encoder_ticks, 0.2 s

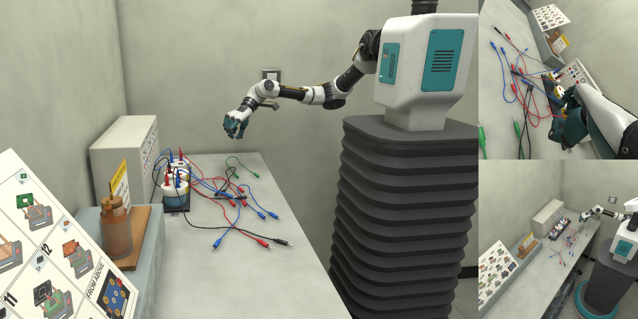R joints 1 53 107 83 -53 -47, 471 -339 150, 32 12 -94, 58 76 30, 13, tips 18 27 107, 18 66 108, 6 44 74, -10 40 66, -21 39 59. Torso joints 452. Base. Camera 614 935 512, -12 -94 -33, -99 13 0
2056,2649,3271,2992,1442,1509,13,18,27,107,18,66,108,6,44,74,-10,40,66,-21,39,59,452,0,0,2048

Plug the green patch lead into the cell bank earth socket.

2025,2680,3273,3005,1416,1667,13,18,27,107,18,66,108,7,43,74,-10,40,66,-21,39,60,452,0,0,2048
